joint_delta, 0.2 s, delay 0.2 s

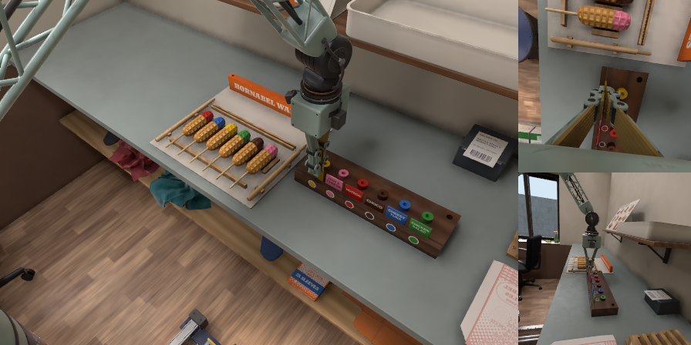R joints 13 51 93 0 36 -104, 856 -192 860, 0 0 -100, 100 1 0, 1. Torso joints 154. Camera 252 -576 1622, 48 47 -74, 65 -76 -7

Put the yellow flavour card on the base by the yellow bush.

R500500500500500500514
